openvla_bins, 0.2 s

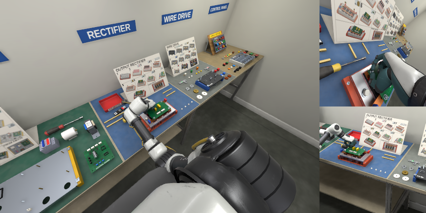R -84 30 804, 3 61 79, 29 -76 57, 0, tips 16 35 105, 22 56 107, 6 44 70, -10 40 62, -21 39 57. Base. Head -39 48. Camera 698, 0 -67 -75

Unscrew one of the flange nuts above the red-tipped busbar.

128 127 128 127 76 70 0 128 128 128 128 128 128 128 128 127 128 128 127 128 128 127 128 128 128 128 128
